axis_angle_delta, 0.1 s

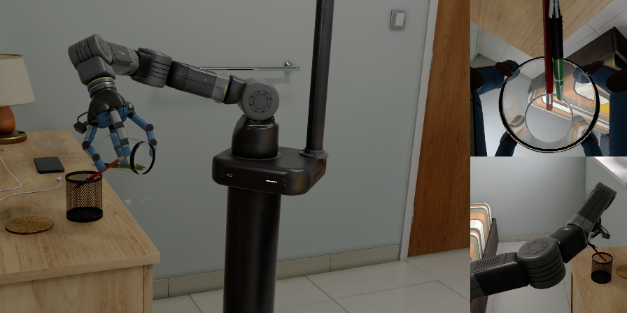R 634 -74 160, 27 52 -81, -66 71 24, 92, tips 0 -54 147, 47 2 147, 3 54 147, -53 -2 147. Camera 1701 585 488, -90 -35 -25, -37 93 4

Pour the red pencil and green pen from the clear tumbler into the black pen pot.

position: -0.1 -0.6 0.6; rotation: 0.98 -0.21 0.00 9.5; gripper: 7.7; thumb: -0.1 0.6 0.0; index: -1.0 -0.7 -0.1; middle: -1.3 -2.2 -0.4; ring: 2.1 1.3 -0.5
